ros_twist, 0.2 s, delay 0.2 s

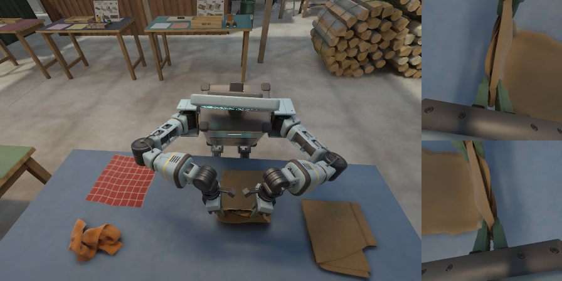R 552 -54 956, 16 29 -94, 99 -1 17, 7. L 550 76 953, 18 -28 -94, -98 1 -19, 12. Base. Camera 892 -48 1736, -69 -7 -72, -6 100 -4

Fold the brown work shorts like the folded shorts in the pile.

right_twist: {linear: {x: 0.000, y: 0.000, z: 0.000}, angular: {x: 0.00, y: 0.00, z: 0.00}}
right_gripper: {position: 0.007}
left_twist: {linear: {x: 0.000, y: 0.000, z: 0.000}, angular: {x: 0.00, y: 0.00, z: 0.00}}
left_gripper: {position: 0.007}
cmd_vel: {linear: {x: -0.023, y: 0.000}, angular: {z: 0.00}}
